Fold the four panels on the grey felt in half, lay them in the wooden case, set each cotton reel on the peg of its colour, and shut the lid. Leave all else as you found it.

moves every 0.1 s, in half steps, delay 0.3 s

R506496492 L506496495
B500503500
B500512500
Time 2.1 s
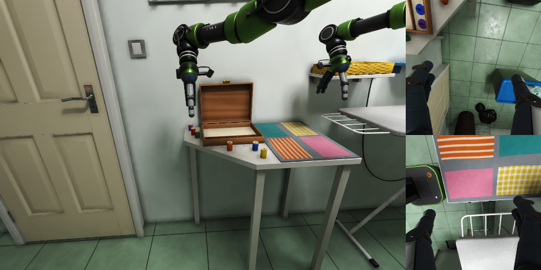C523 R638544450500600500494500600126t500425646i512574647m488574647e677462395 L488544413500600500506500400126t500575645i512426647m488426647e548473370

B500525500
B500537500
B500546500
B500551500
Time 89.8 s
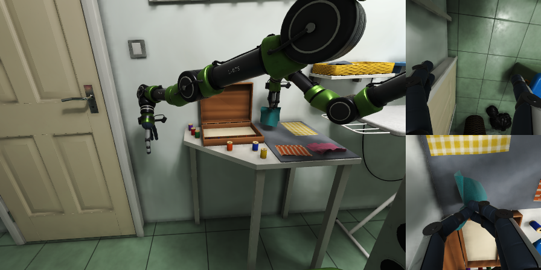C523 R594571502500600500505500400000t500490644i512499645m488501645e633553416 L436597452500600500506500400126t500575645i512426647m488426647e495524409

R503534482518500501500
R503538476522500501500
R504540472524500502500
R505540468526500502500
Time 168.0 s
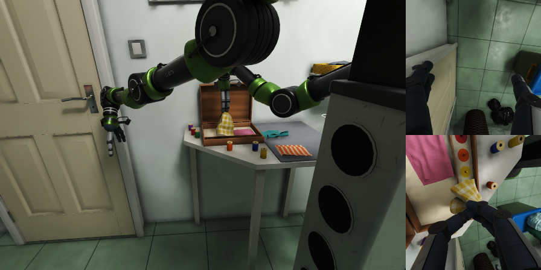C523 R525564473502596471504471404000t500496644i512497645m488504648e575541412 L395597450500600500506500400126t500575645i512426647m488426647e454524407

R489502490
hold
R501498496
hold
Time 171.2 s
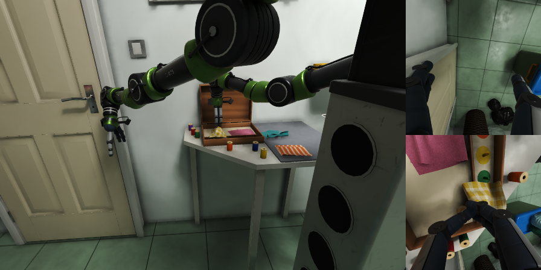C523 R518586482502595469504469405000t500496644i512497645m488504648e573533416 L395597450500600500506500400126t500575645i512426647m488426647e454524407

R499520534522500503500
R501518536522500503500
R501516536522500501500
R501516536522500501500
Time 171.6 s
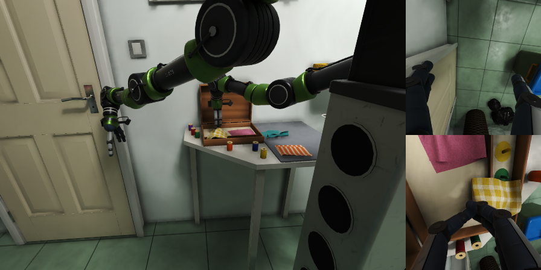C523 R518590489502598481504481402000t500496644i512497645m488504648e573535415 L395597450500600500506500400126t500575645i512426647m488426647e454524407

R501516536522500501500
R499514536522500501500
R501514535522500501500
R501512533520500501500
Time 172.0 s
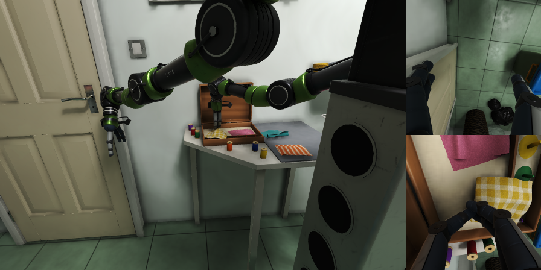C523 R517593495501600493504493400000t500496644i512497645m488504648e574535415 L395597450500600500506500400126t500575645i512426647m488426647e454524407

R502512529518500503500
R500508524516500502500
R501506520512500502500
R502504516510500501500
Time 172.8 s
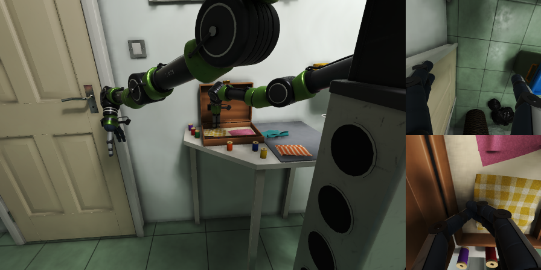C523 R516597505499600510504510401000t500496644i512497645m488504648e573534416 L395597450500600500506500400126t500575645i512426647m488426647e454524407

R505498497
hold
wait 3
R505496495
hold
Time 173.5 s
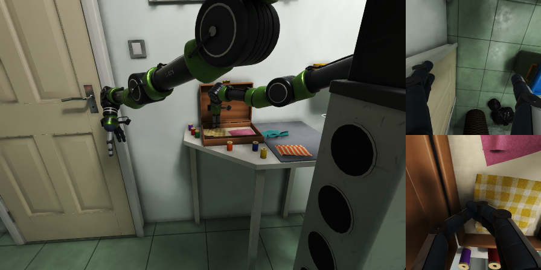C523 R516598507499599512504512401000t500496644i512497645m488504648e573533416 L395597450500600500506500400126t500575645i512426647m488426647e454524407

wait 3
Rt500524485i500484490m500476486
R505496497t500511493i500497496m500490493
R505496495502500500500t500494500i500512501m500505498
R505494495t500488502i500517502m500511499
Rt500486502i500514502m500511499
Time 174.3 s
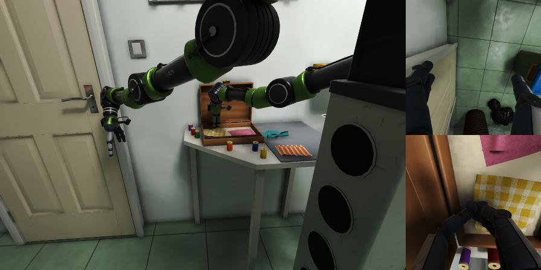C523 R517598506499599512504512401000t500496644i512497645m488504648e573534416 L395597450500600500506500400126t500575645i512426647m488426647e454524407

R503494496502500500500t500491502m500508501
Rt500497500
hold
hold
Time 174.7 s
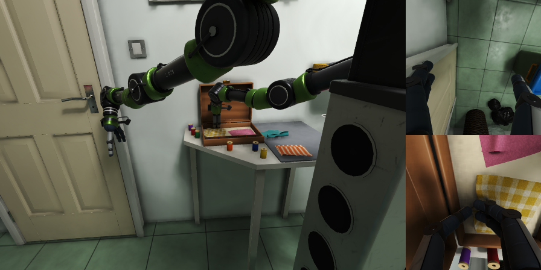C523 R517597506499599513504513401002t500490645i512508646m488509646e574536415 L395597450500600500506500400126t500575645i512426647m488426647e454524407

hold
R505486495
R505476495
R503460490502500500500
R504452486
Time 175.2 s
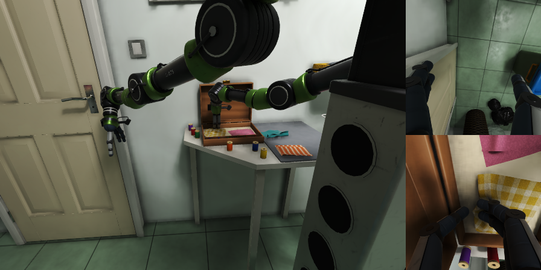C523 R517597506499599513504514401013t500484645i512514647m488515647e574536415 L395597450500600500506500400126t500575645i512426647m488426647e454524407

R507446479500500500500
R514446474498500500500
R519448468496500499500
R524454463494500499500
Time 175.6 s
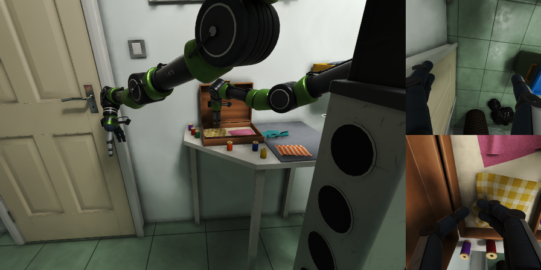C523 R517591505499599514504514401013t500484645i512514647m488515647e574538413 L395597450500600500506500400126t500575645i512426647m488426647e454524407

R528460460492500499500
R530466458490500499500
R528474464
R522480471494500499500
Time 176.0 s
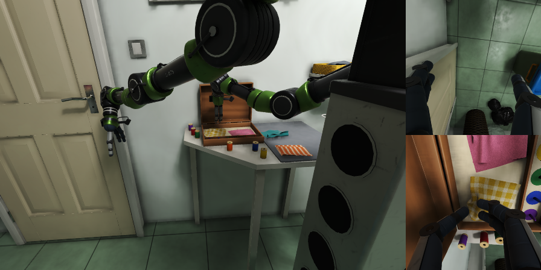C523 R519583500499599512504512401013t500484645i512514647m488515647e576543411 L395597450500600500506500400126t500575645i512426647m488426647e454524407

R515490480496500499500
hold
hold
hold
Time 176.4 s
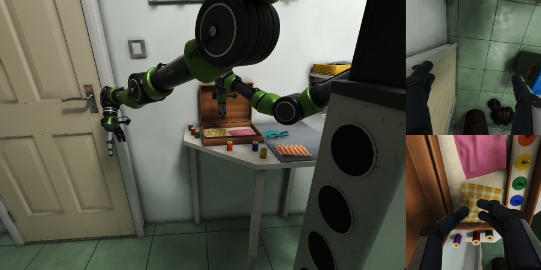C523 R523579495500600508505508400013t500484645i512514647m488515647e578548409 L395597450500600500506500400126t500575645i512426647m488426647e454524407

hold
hold
R500498500
hold
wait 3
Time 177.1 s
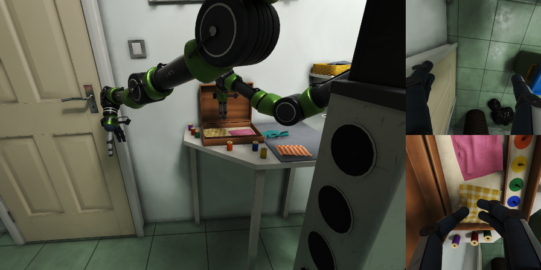C523 R524579494500600507504507400013t500484645i512514647m488515647e579549408 L395597450500600500506500400126t500575645i512426647m488426647e454524407

R515502496498500500500t500492500i500509500m500508500
R529508492t500487500i500514500m500513500
R548514487496500499500i500512500
R563518481494500501500
R572520478494500501500
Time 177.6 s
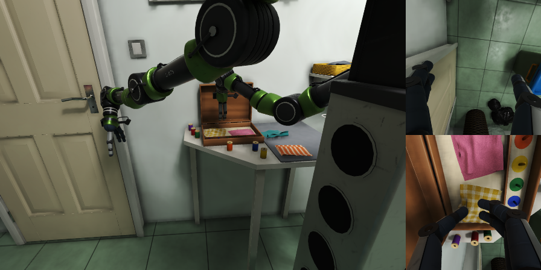C523 R524580494500600507505507400021t500480645i512518647m488518647e579548408 L395597450500600500506500400126t500575645i512426647m488426647e454524407

R574520475494500501500
R574518475494500499500
R573516472494500499500
R566512475494500499500
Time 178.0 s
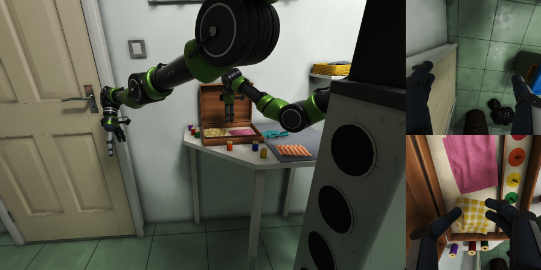C523 R532582492500600505504505400039t500471645i512527647m488528647e584554407 L395597450500600500506500400126t500575645i512426647m488426647e454524407

R554510480494500499500
R535504485
R517502492
hold
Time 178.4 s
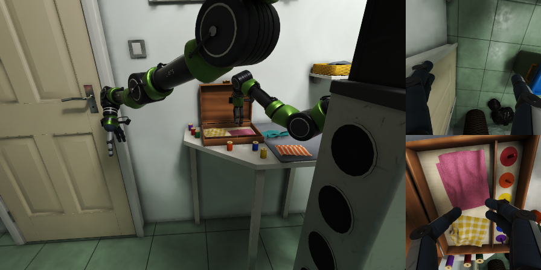C523 R545585488500600501505501400039t500471645i512528647m488528647e591561403 L395597450500600500506500400126t500575645i512426647m488426647e454524407

hold
hold
R513494496t500503500i500497499m500497499
R525492494500498500500t500506499i500495499m500495499
R546486489500496500500t500502500i500498500m500498500
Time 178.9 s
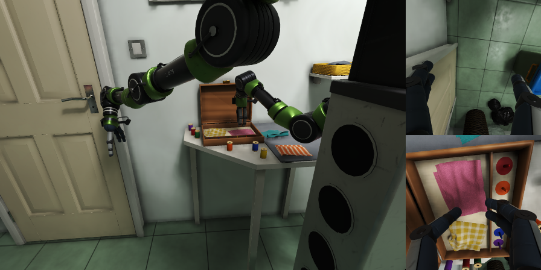C523 R548586487500600500504500400039t500471645i512528647m488528647e593563402 L395597450500600500506500400126t500575645i512426647m488426647e454524407

R563484485t500506498i500495499m500494499
R577484483500496500500t500499500i500501500m500501500
R584486480500494500500t500498501m500501500
R588490481500494500500
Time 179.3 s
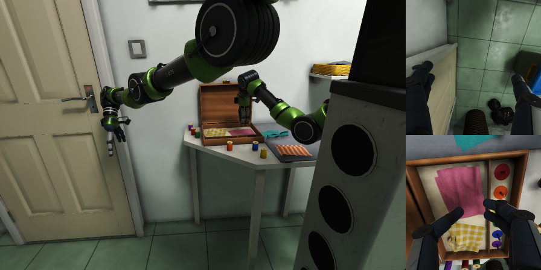C523 R552585486500600500506500400032t500475645i512525646m488525646e594564402 L395597450500600500506500400126t500575645i512426647m488426647e454524407

R588492479500494500500
R590498479500496500500
R590502477500496500500
R588508477500496500500
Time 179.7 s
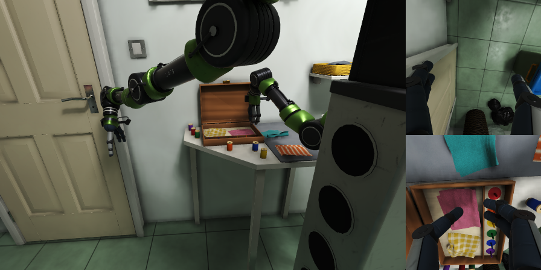C523 R565583483500600500508500400034t500474646i512525646m488525646e601569399 L395597450500600500506500400126t500575645i512426647m488426647e454524407

R586512476500496500500
R584518478500496500500
R578520479500496500500
R561520483500498500500
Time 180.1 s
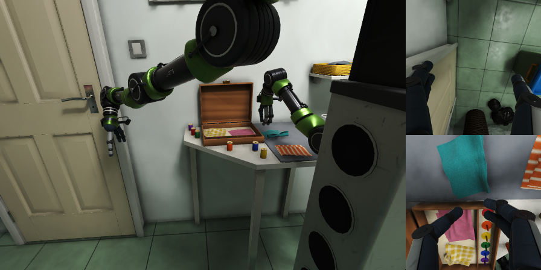C523 R579583480500600500511500401034t500473646i512525646m488525646e608573395 L395597450500600500506500400126t500575645i512426647m488426647e454524407

R545516484
R526510490500502500500
hold
hold
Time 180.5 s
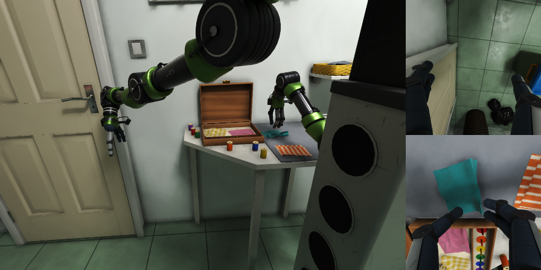C523 R590586477500600500513500401034t500473646i512525646m488525646e615577390 L395597450500600500506500400126t500575645i512426647m488426647e454524407

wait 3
R504504499t500501499
R507510497t500509498i500495499m500494499
R511520494t500504500i500498500m500497500
R513528492500502500500t500507498i500495499m500495499
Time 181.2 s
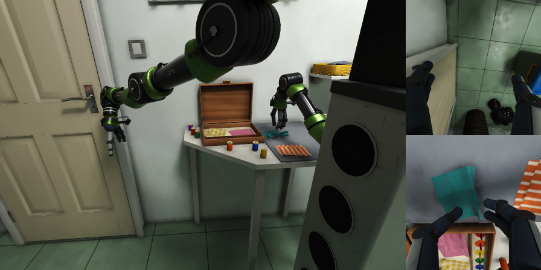C523 R593588476500600500512500401034t500473646i512525646m488525646e616578388 L395597450500600500506500400126t500575645i512426647m488426647e454524407

R511534494t500516494i500487496m500487496
R509536495t500502500i500499500m500499500
R507536497t500494503i500503502m500503502
R504536499t500489504i500506503
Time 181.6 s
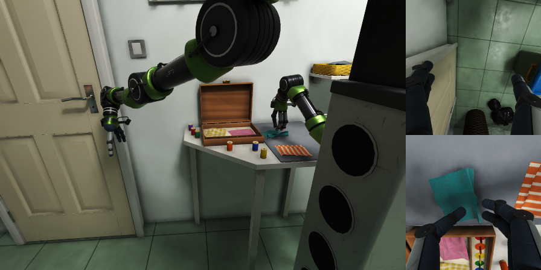C523 R594590475500600500512500401025t500479645i512522646m488521646e617579386 L395597450500600500506500400126t500575645i512426647m488426647e454524407

R504532499m500504501
R502524498
R502514498
hold
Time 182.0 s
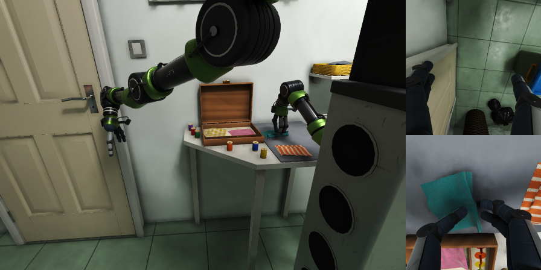C523 R595596475500600500511500401023t500480645i512521646m488520646e618580383 L395597450500600500506500400126t500575645i512426647m488426647e454524407

hold
hold
Rt500504500i500495500m500496500
Rt500505500m500495500
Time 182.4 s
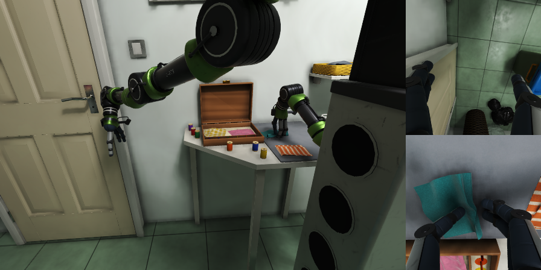C523 R595600475500600500511500401027t500477645i512521647m488522646e618581382 L395597450500600500506500400126t500575645i512426647m488426647e454524407

Rt500505500i500495500
Rt500505500i500494500m500495500
Rt500505500i500495500m500495500
Rt500505500i500494500m500495500
Rt500505500i500494500m500495500
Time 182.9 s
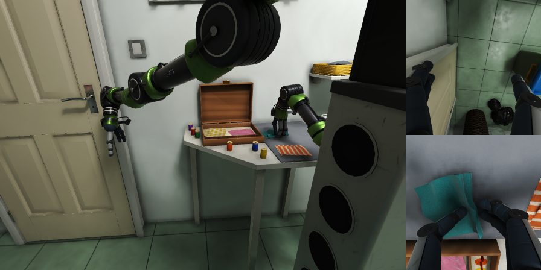C523 R595600475500600500511500401019t500482645i512517647m488518646e618581382 L395597450500600500506500400126t500575645i512426647m488426647e454524407

Rt500505500i500494500m500495500
Rt500505500i500494500m500495500
Rt500505500i500494500m500495500
Rt500505500i500494500m500495500
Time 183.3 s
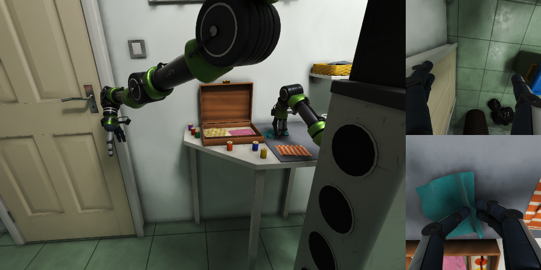C523 R595600475500600500511500401007t500487646i512511647m488512647e618581382 L395597450500600500506500400126t500575645i512426647m488426647e454524407

Rt500505500i500494500m500495500
Rt500506500i500495499m500495500
Rm500494499
Rt500514493i500487494m500490496
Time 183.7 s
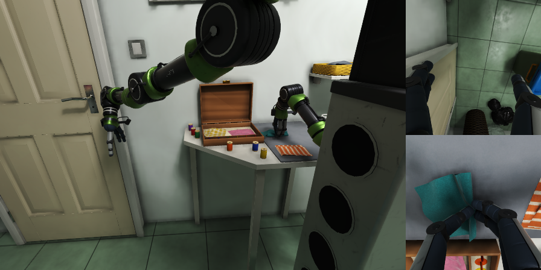C523 R595600475500600500511500401000t500492646i512505648m488507647e618581382 L395597450500600500506500400126t500575645i512426647m488426647e454524407

Rt500525485i500479489m500481490
Rt500532477i500472483m500474485
Ri500473484
Rt500531479
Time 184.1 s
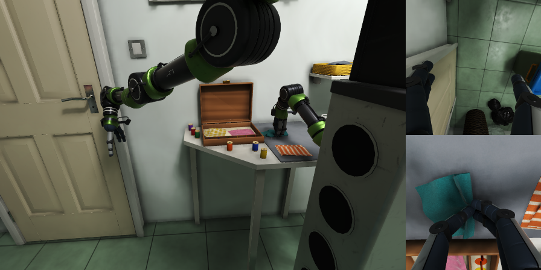C523 R595599475500600500511500401000t500494647i512504648m488505648e618581382 L395597450500600500506500400126t500575645i512426647m488426647e454524407

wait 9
R502494500
R500486500500502500500
R499474504500504500500
R497462506m500476486
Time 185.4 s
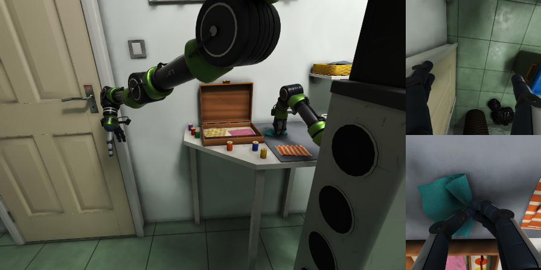C523 R595600475500600500511500401000t500495646i512503648m488504647e618581382 L395597450500600500506500400126t500575645i512426647m488426647e454524407

R494450511500506500500
R490442513500506500500
R487438516500506500500
R487438516500506500500
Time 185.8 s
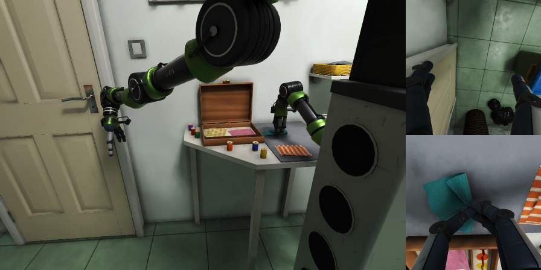C523 R595597476500600500510500400000t500495646i512503648m488503647e618580384 L395597450500600500506500400126t500575645i512426647m488426647e454524407

R487438518502506500500
R487440520504506501500
R482440524506504501500
R480444525506504499500
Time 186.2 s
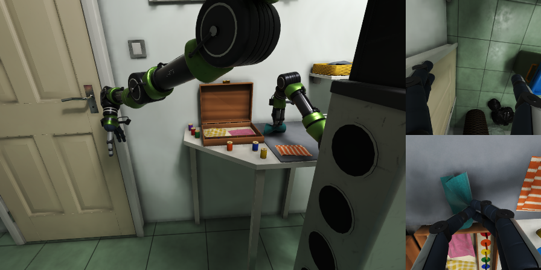C523 R593586479500600500506500400000t500495646i512503648m488503647e615577390 L395597450500600500506500400126t500575645i512426647m488426647e454524407

R474446526506502499500
R470450526508502501500
R464456525508500501500
R458460524510500501500
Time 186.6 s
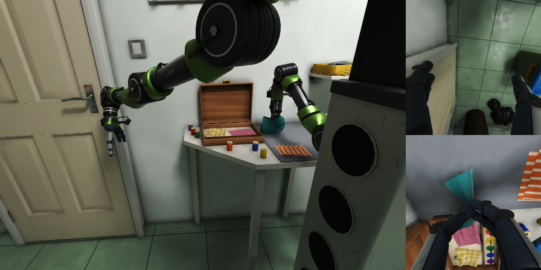C523 R590577483500600503503503400000t500495646i512503648m488503647e612573396 L395597450500600500506500400126t500575645i512426647m488426647e454524407

R452464523510500501500
R450470521510500501500
R451476517510500501500
R456482514508500501500
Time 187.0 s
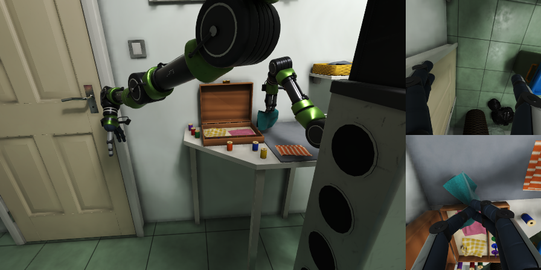C523 R583570487500600507503507400000t500495646i512503648m488503647e609569401 L395597450500600500506500400126t500575645i512426647m488426647e454524407

R466488511506500501500
R475492508506500501500
hold
R494496501502500500500
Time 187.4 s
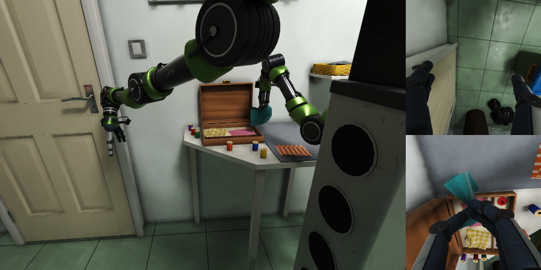C523 R575566490499599512503512401000t500495646i512503648m488503647e604567404 L395597450500600500506500400126t500575645i512426647m488426647e454524407

hold
hold
hold
hold
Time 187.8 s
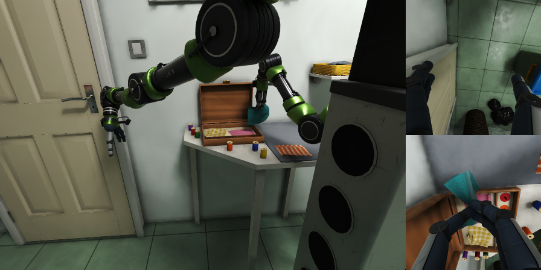C523 R573566491499599514503514401000t500495646i512503648m488503647e603566404 L395597450500600500506500400126t500575645i512426647m488426647e454524407

hold
hold
hold
hold
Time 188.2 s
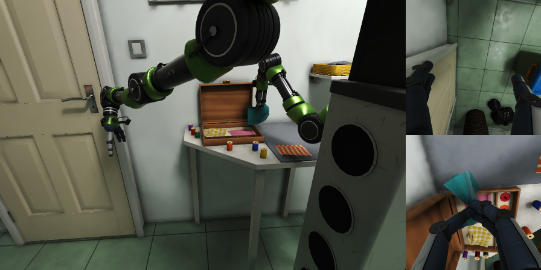C523 R573565492499599514503514401000t500495646i512503648m488503647e602565404 L395597450500600500506500400126t500575645i512426647m488426647e454524407

R492500501502500500500
R481500507504500501500
R463500517506498501500
R450500523510498501500
R443502528512498500500
R439506531516498500500
R442510534518498501500
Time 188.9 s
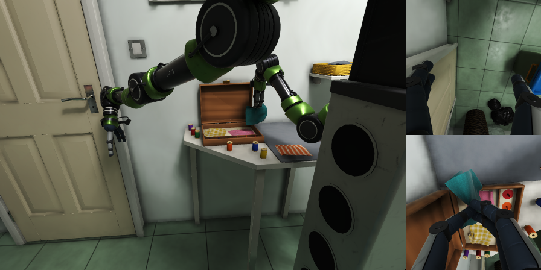C523 R570566493499599515503515401000t500495646i512503648m488503647e601565404 L395597450500600500506500400126t500575645i512426647m488426647e454524407

R446518535518500503500
R455530532518500503500
R466542527518500503500
R475544519514500502500
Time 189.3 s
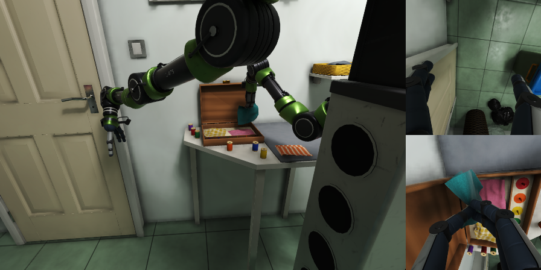C523 R559567499499597524504524403000t500495646i512503648m488503647e597563405 L395597450500600500506500400126t500575645i512426647m488426647e454524407

R486536512512500502500
R493522507
hold
hold
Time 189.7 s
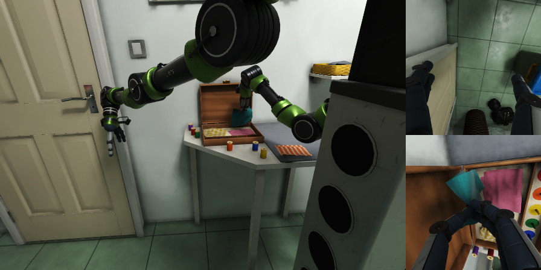C523 R553573504498595532504532405000t500495646i512503648m488503647e595564403 L395597450500600500506500400126t500575645i512426647m488426647e454524407

hold
hold
hold
R503502496502500500500
